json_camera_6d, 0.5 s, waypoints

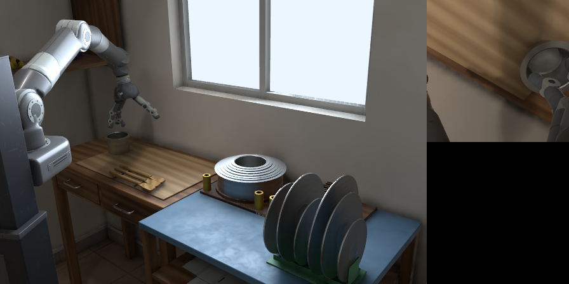R -357 -97 1949, 20 94 28, -94 11 32, 148, tips 0 -112 163, 30 103 172, 0 59 178, -30 102 172. Base. Camera 721, -4 -94 -34
{"arm": {"position": [-0.357, -0.097, 1.949], "rotation": [-0.268, 0.331, -0.905, -0.942, 0.106, 0.318], "gripper": 0.148, "thumb": [0.000, -0.112, 0.163], "index": [0.030, 0.103, 0.172], "middle": [0.000, 0.059, 0.178], "ring": [-0.030, 0.102, 0.172]}, "base": [0.000, 0.000, 0.000]}

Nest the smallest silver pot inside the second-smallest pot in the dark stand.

{"arm": {"position": [-0.371, -0.072, 1.973], "rotation": [-0.265, 0.334, -0.904, -0.944, 0.100, 0.314], "gripper": 0.148, "thumb": [0.000, -0.112, 0.163], "index": [0.030, 0.103, 0.172], "middle": [0.000, 0.059, 0.178], "ring": [-0.030, 0.101, 0.173]}, "base": [0.000, 0.000, 0.000]}
